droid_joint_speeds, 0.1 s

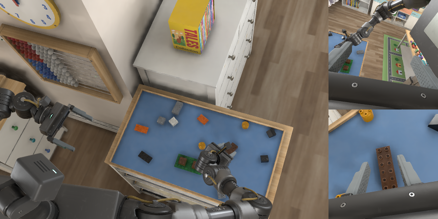R joints 22 49 -71 94 9 -65 -83, 492 -423 64, 54 -37 -75, -57 -82 0, 51. L joints 51 40 -33 136 -59 23 -93, 347 56 527, -27 -92 -28, -96 24 11, 110. Torso joints 927. Camera -5 -452 1615, 38 20 -90, 16 -98 -15

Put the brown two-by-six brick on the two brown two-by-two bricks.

[0.00, -0.11, -0.11, -0.32, 0.11, 0.22, -0.01, 0.53, 0.01, -0.01, -0.01, -0.01, -0.01, 0.00, 0.00, 0.00, -0.001]
